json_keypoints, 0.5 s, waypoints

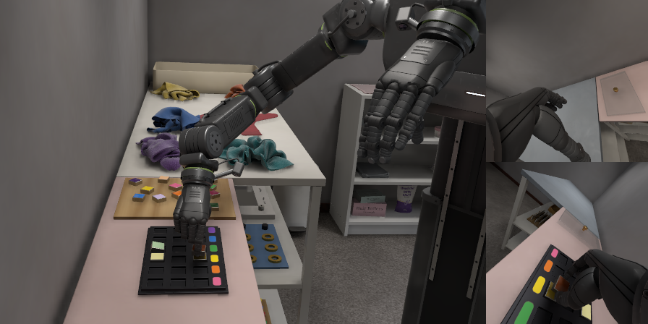R 430 -281 43, 0 -1 -100, 70 72 0, 13, tips 12 21 105, 13 55 105, 6 38 53, -8 36 47, -18 35 43. L 465 122 360, 0 0 -100, -100 0 0, 81, tips 13 10 103, 18 -89 104, 3 -90 105, -11 -90 102, -24 -88 86. Base. Camera 967 425 519, -64 -70 -32, -75 66 5
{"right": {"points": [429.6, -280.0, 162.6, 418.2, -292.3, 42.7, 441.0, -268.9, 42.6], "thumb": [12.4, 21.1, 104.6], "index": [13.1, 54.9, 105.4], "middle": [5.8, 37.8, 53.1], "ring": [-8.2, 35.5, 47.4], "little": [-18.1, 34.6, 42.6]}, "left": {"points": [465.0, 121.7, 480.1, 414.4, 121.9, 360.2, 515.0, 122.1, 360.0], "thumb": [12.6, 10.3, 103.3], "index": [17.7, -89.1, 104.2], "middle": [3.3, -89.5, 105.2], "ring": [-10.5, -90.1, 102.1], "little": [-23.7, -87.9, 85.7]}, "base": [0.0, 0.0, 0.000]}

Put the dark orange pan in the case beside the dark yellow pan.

{"right": {"points": [448.3, -250.6, 150.1, 442.4, -259.3, 30.1, 454.1, -243.1, 30.0], "thumb": [13.6, 31.2, 102.6], "index": [13.6, 46.2, 102.6], "middle": [5.8, 37.8, 53.0], "ring": [-8.4, 34.8, 48.1], "little": [-17.5, 33.8, 43.3]}, "left": {"points": [464.9, 121.4, 480.2, 414.4, 121.4, 360.2, 515.0, 121.6, 360.1]}, "base": [0.3, -0.1, 0.001]}
